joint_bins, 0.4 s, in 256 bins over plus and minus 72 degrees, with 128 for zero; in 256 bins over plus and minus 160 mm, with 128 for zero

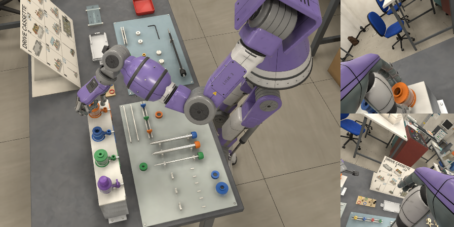R joints 120 24 -78 123 -100 102 -84, 355 3 480, 0 0 -100, 100 0 0, 96, tips 15 -12 123, 21 106 124, 4 106 125, -13 107 122. L joints 36 23 -20 94 0 -89 52, 524 265 157, 0 -1 -100, -80 -60 1, 49, tips 15 -15 125, 24 -79 126, 6 -79 126, -10 -40 66. Torso joints 533. Base. Camera 191 944 1141, 6 -57 -82, -99 -11 0

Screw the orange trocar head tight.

128 128 128 128 128 128 128 255 128 128 128 128 128 128 128 128 128 128 128 128 147 102 137 89 92 97 185 131 128 128 128 128 128 128 128 128 128 128 128 128 128 128 128 128
